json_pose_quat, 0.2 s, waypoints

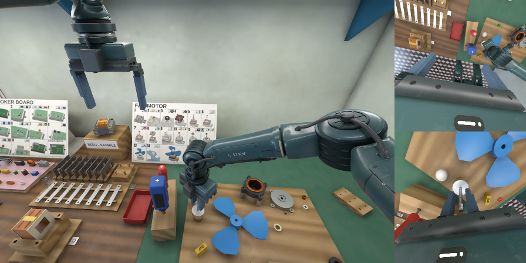R 450 20 95, 0 -1 -100, -64 -77 1, 24. L 459 205 440, 0 0 -100, 0 -100 0, 110. Base. Camera 119 4 588, 84 4 -54, 5 -100 0
{"right": {"position": [0.450, 0.020, 0.095], "rotation": [0.005, 0.941, -0.337, 0.003], "gripper": 0.024}, "left": {"position": [0.459, 0.205, 0.440], "rotation": [0.000, 1.000, 0.001, 0.000], "gripper": 0.110}, "base": [0.000, 0.000, 0.000]}

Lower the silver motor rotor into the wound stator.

{"right": {"position": [0.450, 0.020, 0.096], "gripper": 0.000}}
